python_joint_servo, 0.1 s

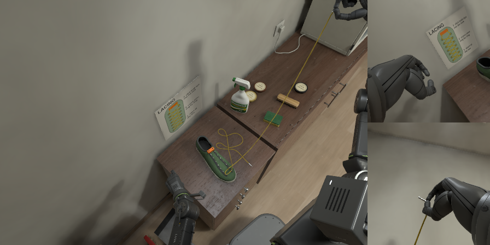R joints 103 56 -23 84 88 -57 18, 467 -331 836, 73 63 -26, 37 -4 93, 0, tips 15 32 91, 16 43 92, 6 37 54, -8 35 49, -18 34 44. L joints 51 74 -62 126 22 -44 75, 535 241 252, 43 -21 -88, -90 2 -44, 4, tips 15 -27 90, 15 -52 91, 6 -36 62, -8 -34 55, -18 -33 50. Torso joints 779. Base. Camera 193 322 1295, 46 -22 -86, -59 -80 -10
right.servo_j([1.798, 0.980, -0.410, 1.458, 1.543, -0.996, 0.306])
right.gripper.move(0.000)
right.move_thumb(0.015, 0.032, 0.091)
right.move_index(0.016, 0.043, 0.092)
right.move_middle(0.006, 0.037, 0.054)
right.move_ring(-0.008, 0.035, 0.049)
right.move_little(-0.018, 0.034, 0.044)
left.servo_j([0.885, 1.291, -1.080, 2.207, 0.388, -0.771, 1.315])
left.gripper.move(0.004)
left.move_thumb(0.015, -0.027, 0.090)
left.move_index(0.015, -0.052, 0.091)
left.move_middle(0.006, -0.036, 0.062)
left.move_ring(-0.008, -0.034, 0.055)
left.move_little(-0.018, -0.033, 0.050)
torso.move(0.779)
base.move(0.000, 0.000, 0.000)

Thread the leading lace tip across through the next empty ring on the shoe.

right.servo_j([1.640, 1.144, -0.418, 1.624, 1.617, -1.013, 0.413])
right.move_thumb(0.016, 0.037, 0.089)
right.move_index(0.017, 0.038, 0.089)
right.move_middle(0.006, 0.037, 0.055)
right.move_ring(-0.008, 0.036, 0.048)
right.move_little(-0.018, 0.034, 0.045)
left.servo_j([0.888, 1.291, -1.079, 2.208, 0.393, -0.773, 1.313])
left.move_thumb(0.014, -0.027, 0.091)
left.move_index(0.015, -0.051, 0.091)
left.move_middle(0.006, -0.036, 0.061)
left.move_ring(-0.009, -0.034, 0.055)
left.move_little(-0.018, -0.033, 0.049)
torso.move(0.778)
